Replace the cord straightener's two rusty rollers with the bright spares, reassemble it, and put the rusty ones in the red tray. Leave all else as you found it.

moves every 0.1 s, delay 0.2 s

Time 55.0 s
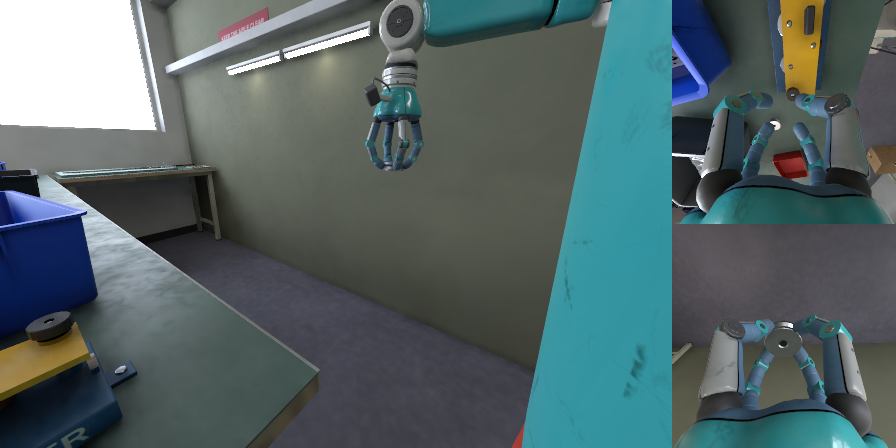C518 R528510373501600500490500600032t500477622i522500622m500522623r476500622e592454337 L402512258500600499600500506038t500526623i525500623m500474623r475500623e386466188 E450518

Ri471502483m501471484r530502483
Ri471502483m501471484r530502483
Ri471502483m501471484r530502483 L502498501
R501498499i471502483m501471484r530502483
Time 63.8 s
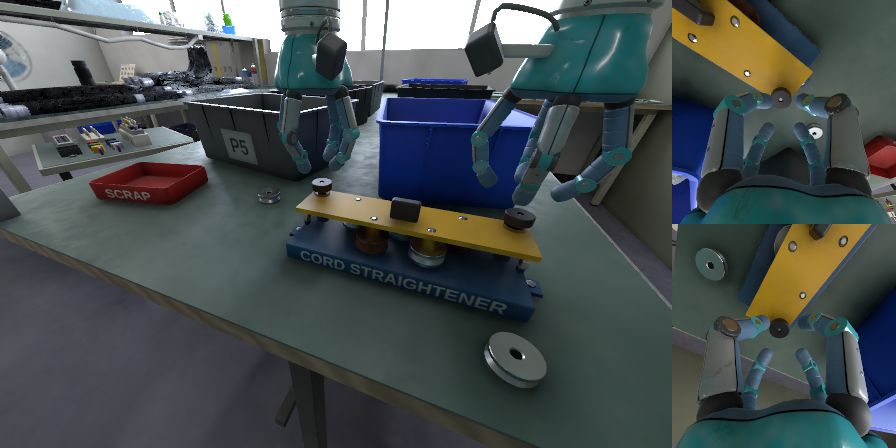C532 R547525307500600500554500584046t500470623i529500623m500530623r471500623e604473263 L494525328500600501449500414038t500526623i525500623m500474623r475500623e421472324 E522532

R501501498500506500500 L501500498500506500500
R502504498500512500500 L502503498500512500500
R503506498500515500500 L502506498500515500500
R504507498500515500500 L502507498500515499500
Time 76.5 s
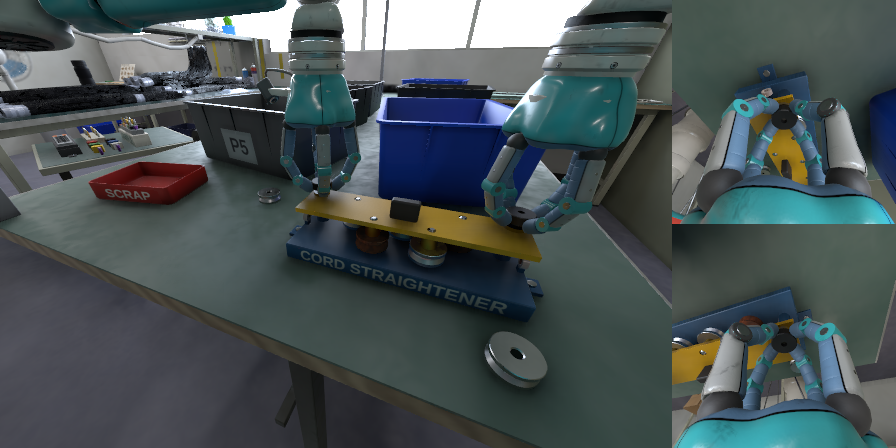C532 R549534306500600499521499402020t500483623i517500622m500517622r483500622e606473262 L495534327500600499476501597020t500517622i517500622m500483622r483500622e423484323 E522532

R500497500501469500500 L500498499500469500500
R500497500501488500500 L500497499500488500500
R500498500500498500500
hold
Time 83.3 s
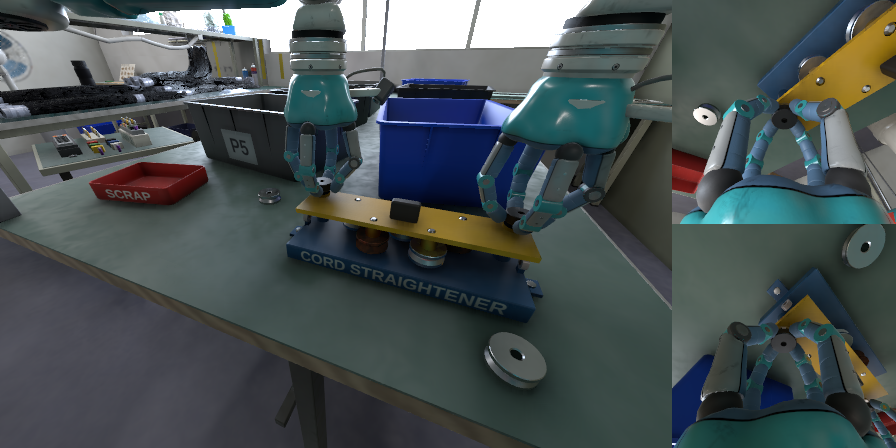C532 R549534306500600500403500525021t500482623i517500623m500517623r483500622e606474262 L495534327499600500597501477020t500517622i517500623m500483623r483500623e423481324 E522532

R500498500501447500500e499496501 L500498499499448500500
R500497500501447500500 L500498499499447500500
R500497500501447499500 L500498499500447500500
R500498500501448500500 L500498499500447500500
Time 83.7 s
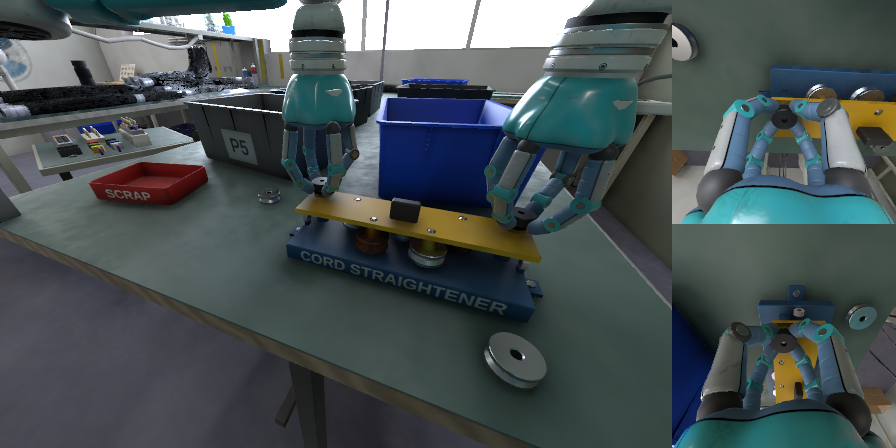C532 R549534306499600500413499450021t500483622i517500623m500517623r483500622e606473262 L495534327499600499585501552020t500517622i517500623m500483623r483500623e423482324 E522532

R500498500501447500500 L500498499500447500500
R500497500501447500500 L500498499500447500500
R500497500501447500500 L500498499500447500500
R500498500501447500500e499496501 L500498499499447500500
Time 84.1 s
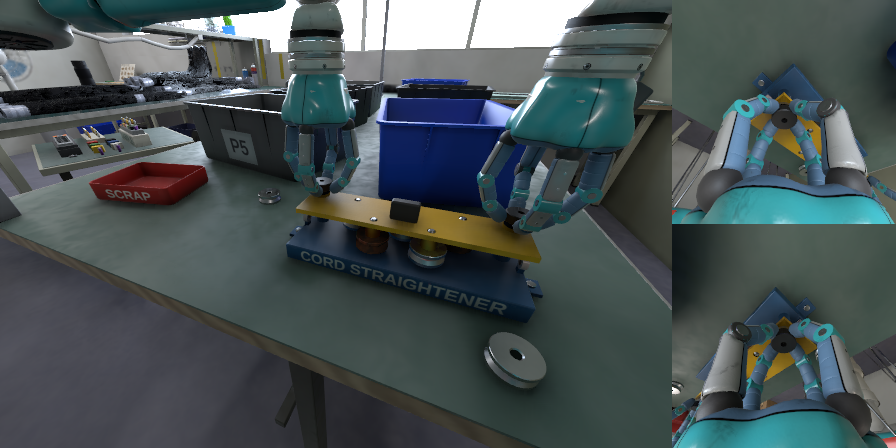C532 R549534306500600500473500404021t500483622i517500623m500517623r483500622e606473262 L495533327500600499524501597020t500517622i517500623m500483623r483500623e423484323 E522532

R500498500501447500500 L500498500499447500500
R499497500501451500500 L500498500500451500500
R499498500500468500500i468501477m500467476r531501478 L500498499500469501500
L500498499500488500500
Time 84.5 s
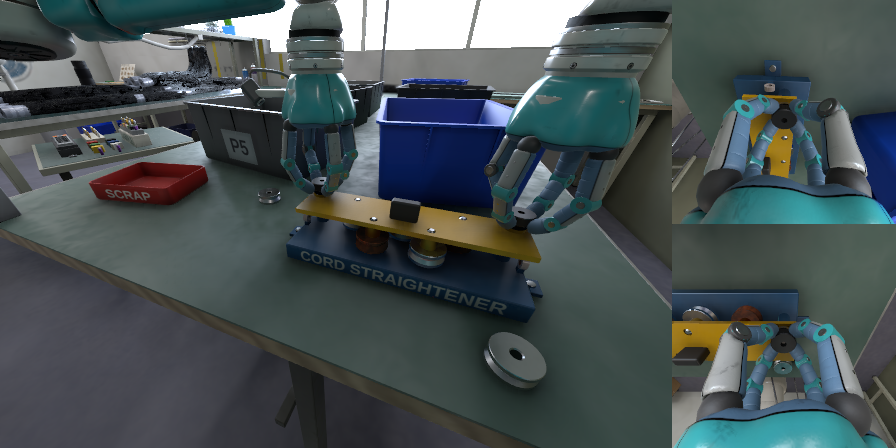C532 R549534306500600500548500412021t500483622i517500623m500517623r483500622e606472262 L495533327501600499449501586020t500517622i517500623m500483623r483500623e422487323 E522532

Ri468501477r531501478
Rt500523485i468501477r531501478
Rt500518490i475501485m500474484r524501486 Lt500483491i475500485m500525485r525500485
R499498500500501500500t500506497i491500496m500490496r509500496 L500498500500501500500t500494497i491500496m500509496r509500496
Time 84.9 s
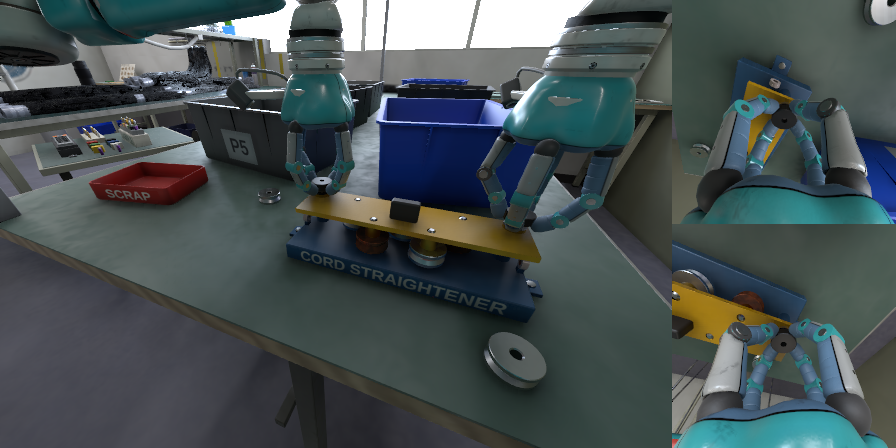C532 R549534306500600499571500429020t500483622i517500623m500517623r483500622e605472262 L495533327501600500427501569020t500517622i517500623m500483623r483500623e423487323 E522532

R500498500500503500500t500499500i501500500m500501500r499500500 L500498500500503500500t500501500i501500500m500499500r499500500
R499498500501508500500t500498500i502500500m500502500r498500500 L500498500500507500500t500502500i502500500m500498500r498500500
R499498500500515500500t500497500i503500500m500503500r498500500 L500499500500514500500t500503500i502500500m500497500r497500500
R500499499500530500500t500496500i504500500m500503500r497500500 L500499499500529500500t500503500i503500500m500497500r496500500
R500499499500544500500t500496500i506500499m500505499r495500499 L499499499500544500500t500505500i505500500m500495500r495500500
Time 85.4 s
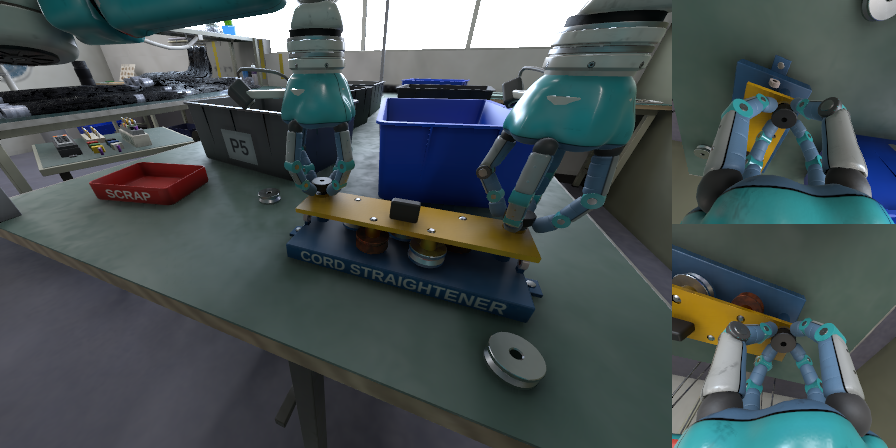C532 R549534306500600500567500426025t500481623i519500623m500519623r480500623e605472262 L495533327501600499431501572025t500520623i519500623m500481623r481500623e423487323 E522532

R499499499500551500500t500497501i505500500m500505500r496500500e500499500 L499499500501551500500i506500499
R499498499500553501500t500498500m500503500 L499498499501553500500t500502500i504500500
R499498499500553500500 L500498499500553500500i501500500m500498500
R500499499499553500500t500499500 L500499499500553500500
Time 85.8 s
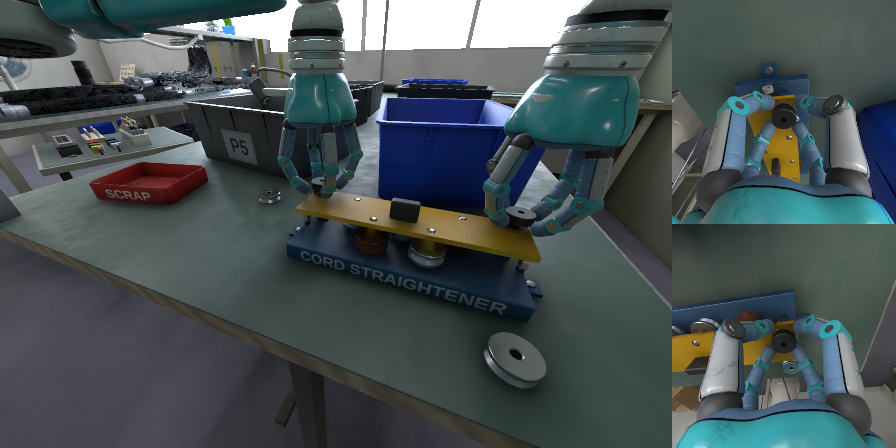C532 R549534306500600500526500403033t500477623i523500623m500523623r477500623e605472262 L495533327500600499471501596033t500524623i523500623m500478623r477500623e423485323 E522532

R500499499499553500500 L500499499500553499500
R500499499500553500500e500500500 L500498499500553499500
R499498499500552500500 L500498499501553500500
R500498499500552500500 L499499499501553500500
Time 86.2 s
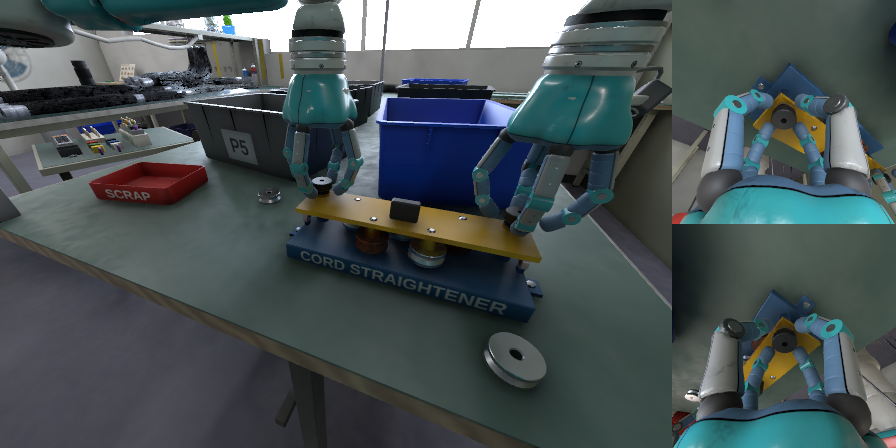C532 R549534306500600500442500419036t500475623i525500623m500525623r475500623e606473262 L495533327500600499555501583036t500525623i525500623m500475623r475500623e423483323 E522532

R500499499500553500500 L499499499500553500500
R500499499500553500500e499500501 L500498500500553500500
R499498499500553500500 L500498500500553500500
R500498500500553500500 L499498499500553499500
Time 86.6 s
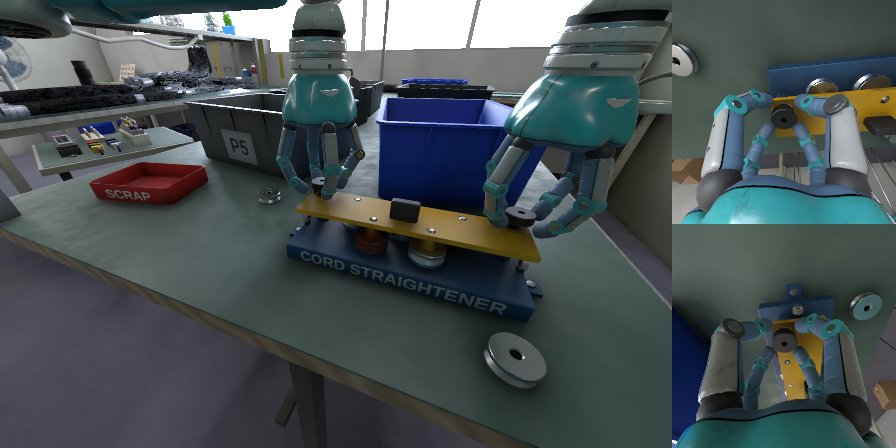C532 R549534306500600500402500482036t500475623i525500623m500525623r475500623e606474262 L495533327499600500598501521036t500525623i525500623m500475623r475500623e423481324 E522532

R500499500500553501500 L499498499500553499500
R500499499500553501500e500501500 L500499499501552500500
R500498499500553500500 L500499499501552500500
R499498499500553500500 L500499499500553500500
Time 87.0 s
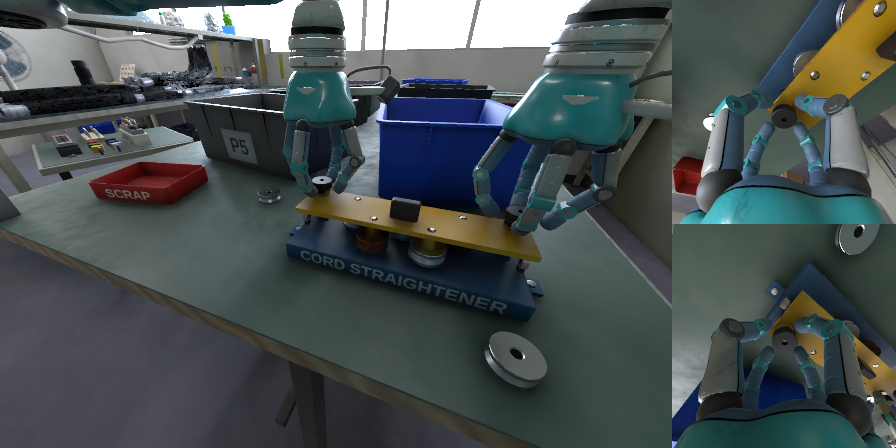C532 R549534307500600500417500556036t500475623i525500623m500525623r475500623e606474262 L495533327499600500584501446036t500525623i525500623m500475623r475500623e423480324 E522532

R499499499499553500500 L500498499500553500500
R500499499499553501500 L500498499500553500500
R500499499500553500500e500501500 L500498499500553500500
R500499499500550500500 L499499499500550499500
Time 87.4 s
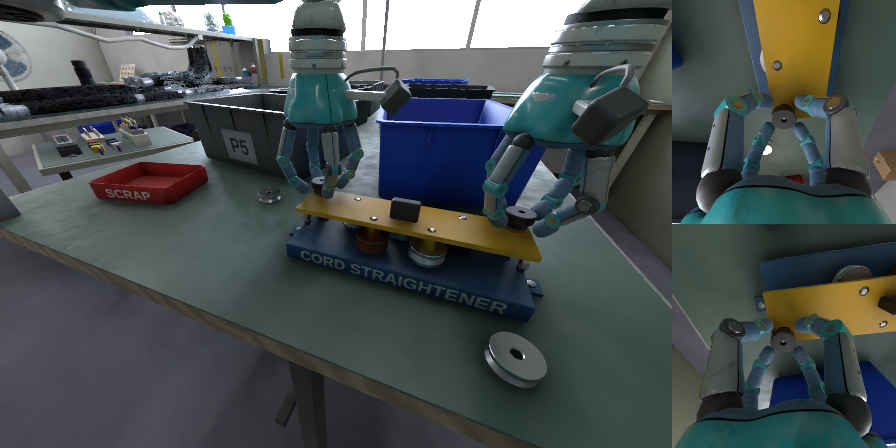C532 R549534306500600500481500598036t500475623i525500623m500525623r475500623e605475262 L495533327499600501522501402036t500525623i525500623m500475623r475500623e423478324 E522532

R499498499500531500500 L499499500500532499500
R500498499500511500500
hold
hold
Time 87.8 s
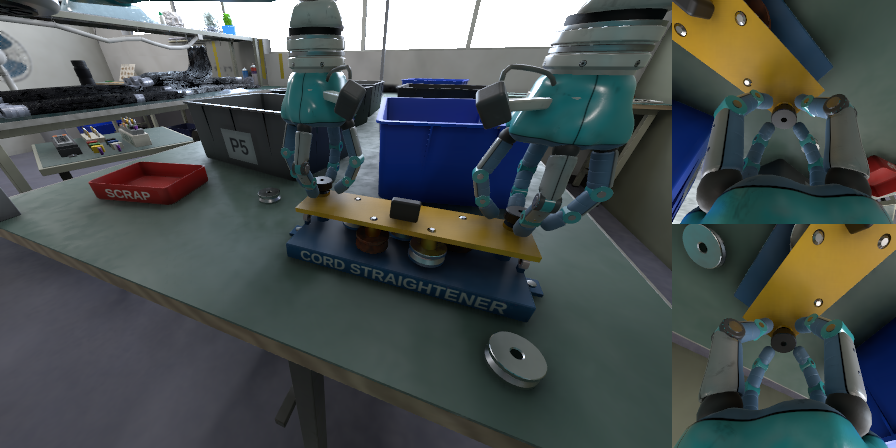C532 R549534306500600500544500590036t500475623i525500623m500525623r475500623e605476262 L495533327501600500458501409036t500525623i525500623m500475623r475500623e422477324 E522532

Rt500504500i496500500m500496500r504500500 L500498499501499500500t500497500i496500500m500504500r504500500
R500499500500498500500t500505500i495500500m500495500r505500500 L500498499501498500500t500496500i495500500m500505500r505500500
R500499499500496500500t500505500i495500500m500495500r505500500 L500499499500497500500t500496500m500505500
R499499499500495500500t500505500i495500500m500495500r505500500 L500499499500495500500t500496500i495500500m500505500r505500500
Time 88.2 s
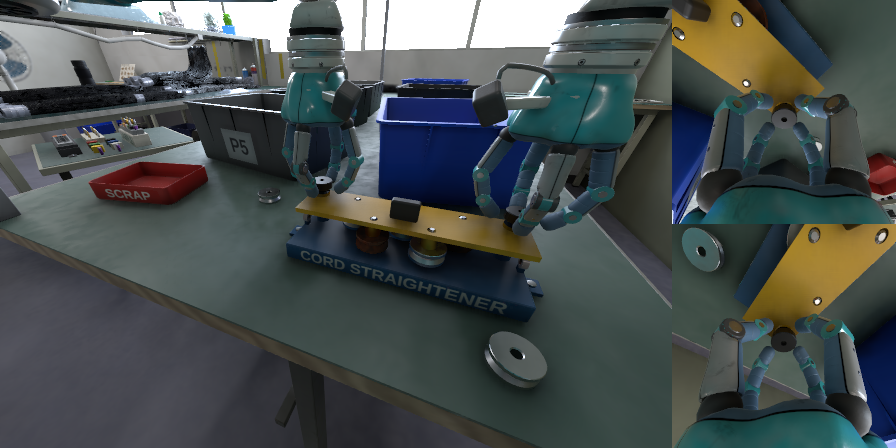C532 R549533306500600500546500589035t500476623i525500623m500524623r475500623e606476262 L495533327501600501457501410035t500524623i524500623m500476623r476500623e422477324 E522532

R500499499500493500500t500499500i495500500m500495500r505500500 L500499499500493500500t500496500i495500500m500505500r505500500
R500498500501488500500t500499500i495500500m500495500r505500500 L500498499500488500500t500498500i495500500m500505500r501500500
R500499499501473500500t500506498i493500497m500493497r507500497 L500499499500472500500t500496498i494500497m500507497r507500497
R499499499500457500500t500516493i481500489m500481489r519500489 L499499499500457500500t500487493i481500489m500519489r520500489
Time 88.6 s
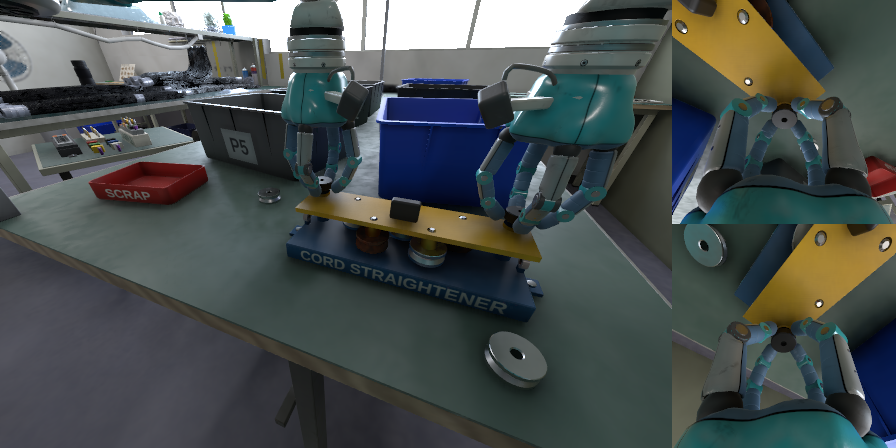C532 R549534306500600499539500592026t500480624i519500624m500519624r480500624e605476262 L495533327500600501464501407026t500520623i519500623m500481624r480500624e423477324 E522532

R499499499500449499500t500522488i471500481m500472481r528500481e499495501 L499499499499449500500t500483490i476500485m500525484r526500484
R500498499501447499500t500521488i471500481m500472481r528500481 L500498499499447500500t500484491r525500485
R500498499501447500500i471500481m500472481r528500481 L500497499500447500500t500485492m500523486r524500486
R500498499500447500500t500521488 L500497499500447500500
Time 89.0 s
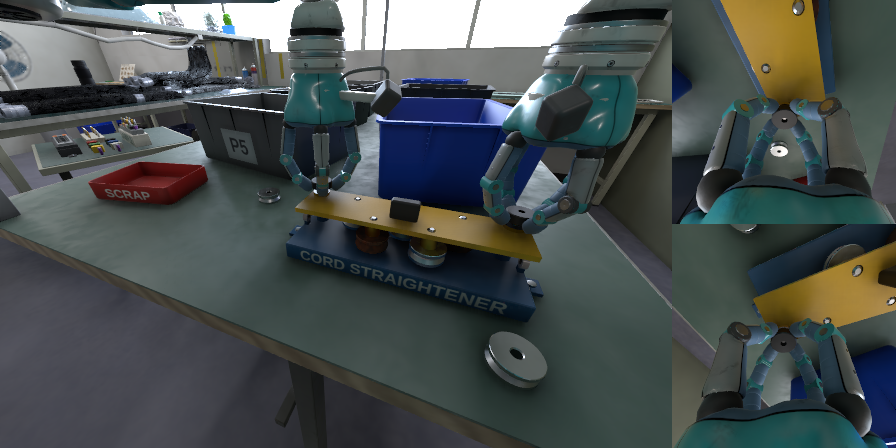C532 R549534306500600500485500599021t500482623i518500623m500517623r483500623e605475262 L495533327500600501518501402021t500518622i517500622m500483623r482500622e423478324 E522532

R500497499500448500500i470500480m500471480r529500481 L500498499500448500500i478500487e500500500
R500497499500447500500t500522487i470500479m500470479r529500480 L500498499500447500500
R500498499501447500500i469500478r530500479 L500497499500447500500
R500498499501447499500t500523485i468500477m500469477r531500478e499495501 L500498499500447500500
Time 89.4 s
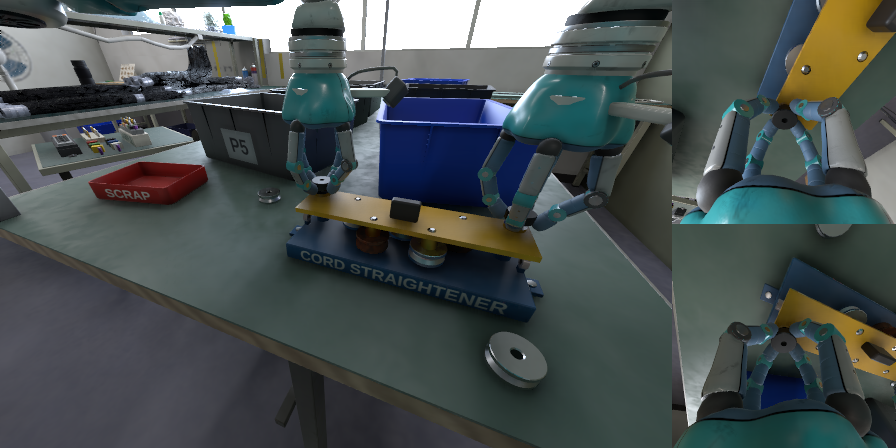C532 R549534306500600500420500560021t500482623i517500623m500516622r483500622e606474261 L495533327499600500582501442021t500518622i517500622m500483622r482500622e423479324 E522532

R500497499501447499500t500523486 L500498499500447500500
R500497500501447500500 L500497499499447500500
R500497500500447500500 L501498499499447500500
R500497500500447500500 L501498499500447500500
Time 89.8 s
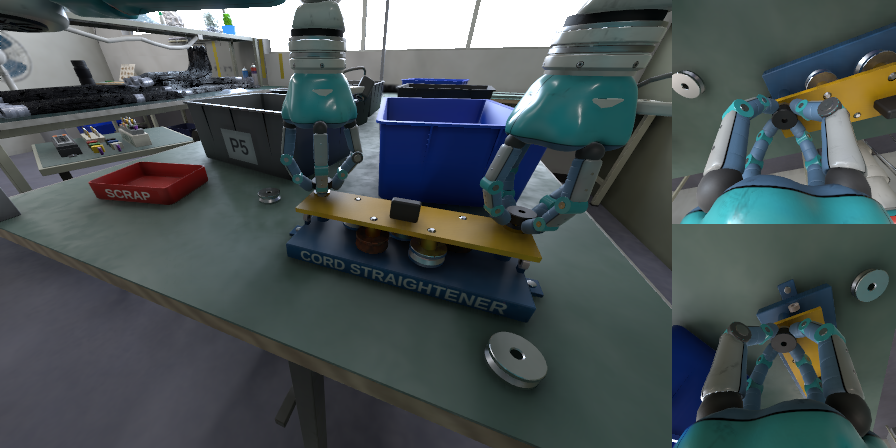C532 R549534306500600500400500496020t500483622i517500622m500517622r483500622e606473262 L495533327499600500600501507021t500518622i517500622m500483622r482500622e423481324 E522532

R500497500501448500500 L500498499500447500500t500484491i476500485m500524485r525500485
R500497500501447500500e500497500 L501498499500447500500t500482490i473500483m500527483r528500483
R500497500501447500500 L501498499500448500500t500479488i471500480m500530480r530500480
R500497500501447500500i469501478r531501479 L500497500500448500500t500479487i469500478m500531478r531500478
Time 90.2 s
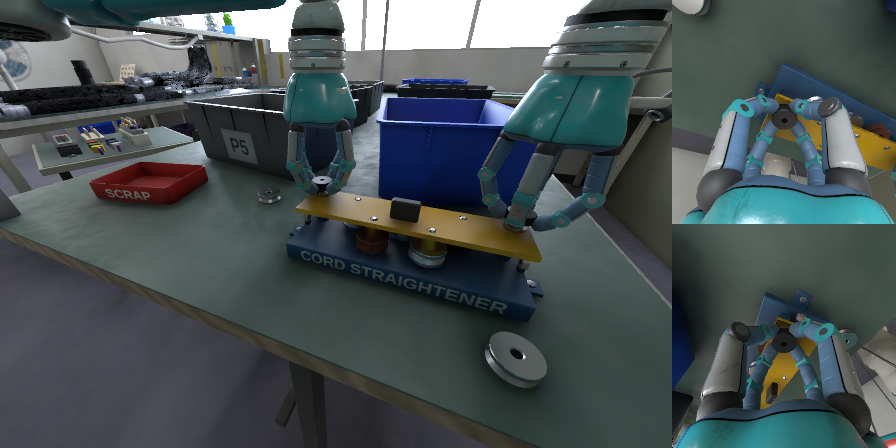C532 R549534306500600500438499421020t500483622i517500622m500517622r483500622e606473262 L495533327500600499559501581021t500518622i517500622m500483622r482500622e423483324 E522532

R500497500501447500500i469501478r531501479 L500497500500447500500
R500497500501448500500i469501478r531501478e499496501 L500498500500447500500
R500497500500447500500i469501478r531501478 L500498500500447500500
R500497500500450500500i469501478r531501478 L500497500500451500500
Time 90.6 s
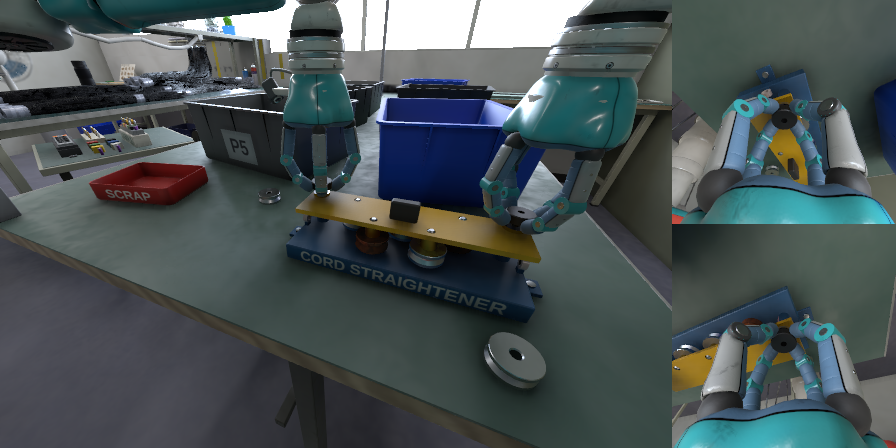C532 R549534306500600500511500401020t500483622i517500622m500517622r483500622e606473262 L495533327500600499486501599021t500517622i517500622m500483622r483500622e422485323 E522532

R500497500501468500500i469502478r531502478 L500497500500468500500
Ri469502478r531502478
Rt500523485i469502478r531502478 L500498500500498500500
R500498500500500500500i469502478r531502478
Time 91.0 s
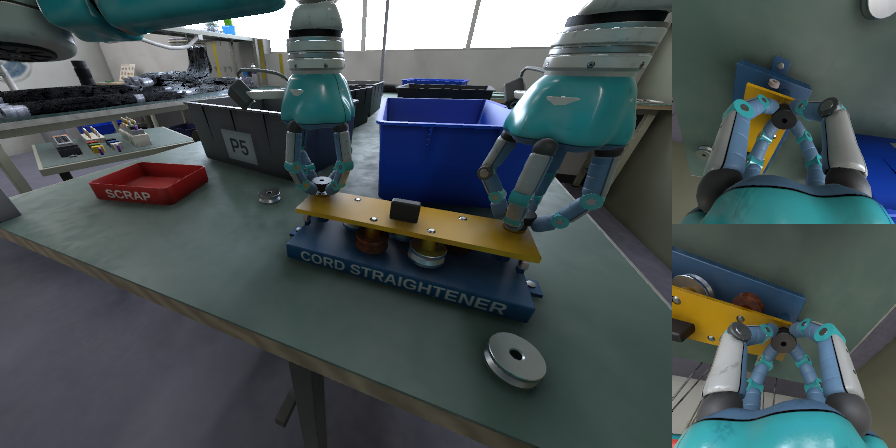C532 R549534306500600500569500428020t500483622i517500622m500517622r483500622e606472262 L495533327501600500429501570021t500517622i517500622m500483622r483500622e423487323 E522532

Ri469502478r531502478
Ri469502478r531502478
Rt500518490i475502485m500475485r525502485 Lt500484491i476500485m500525484r525500485
R500497500500502500500t500506497i491501496m500491496r509501496 L500498500500501500500t500494497i491500496m500509496r509500496
R500497500500504500500t500499500i501500500m500501500r499500500 L500498500500503500500t500501500i501500500m500499500r499500500
R499498500500508500500t500498500i502500500m500502500r498500500 L500498500500508500500t500502500i502500500m500498500r498500500
